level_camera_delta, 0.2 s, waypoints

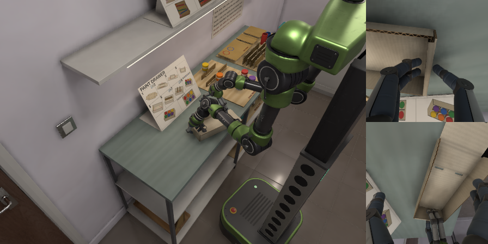R 161 1114 1146, -11 98 -14, 79 0 -61, 126, tips 0 -91 135, 12 90 136, -12 90 136. L 46 1167 1005, -6 97 23, -87 6 -50, 22, tips 0 20 146, 12 -19 147, -12 -19 147. Base. Camera 2062, -1 74 68, 100 2 0

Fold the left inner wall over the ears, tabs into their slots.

R501500499t500500500i500501499m500500500 L501507500500500502483t500490500i500508500m500509500 B500500500
